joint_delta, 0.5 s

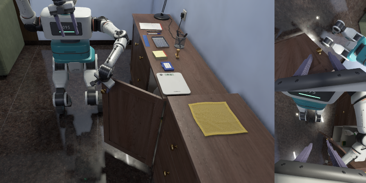R joints 156 2 -120 73 -18 85 -121, 376 53 617, 5 19 -98, 6 98 20, 70. L joints 96 25 -112 55 123 -106 161, 469 233 287, -54 -4 -84, -60 -69 42, 70. Torso joints 151. Camera 1595 228 1156, -76 16 -62, 15 99 7

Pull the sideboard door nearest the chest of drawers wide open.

R471615511776430126620500 L692585454704448509502500 T501
